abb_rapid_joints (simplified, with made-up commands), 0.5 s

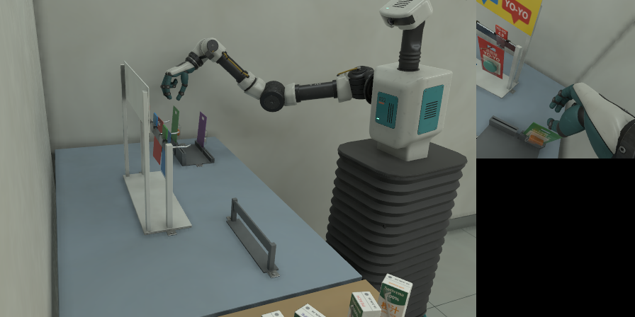R joints 71 40 63 40 -86 -8, 640 -531 226, 19 13 -97, 98 -10 18, 19, tips 15 30 124, 24 64 125, 7 64 126, -10 40 66, -22 39 59. Torso joints 255. Base. Camera 1179 925 606, -46 -81 -37, -88 48 6
MoveAbsJ [70.7,39.7,63.2,40.4,-85.8,-7.8], v10, fine, tool0;
g_MoveTo 18.8;
Set_thumb [14.5,30.0,124.4];
Set_index [24.0,63.9,125.3];
Set_middle [6.6,63.7,125.6];
Set_ring [-9.8,40.3,65.7];
Set_little [-21.6,38.8,59.2];
Set_torso [255.3];
Set_base [0.0,0.0,0.0];

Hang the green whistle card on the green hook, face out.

MoveAbsJ [68.0,44.8,59.2,47.6,-82.4,-12.2], v150, fine, tool0;
g_MoveTo 19.0;
Set_thumb [14.5,29.7,124.3];
Set_index [23.2,64.3,125.2];
Set_middle [6.6,64.1,125.3];
Set_ring [-9.9,40.2,65.7];
Set_little [-21.4,38.8,59.3];
Set_base [0.3,-0.1,0.0];
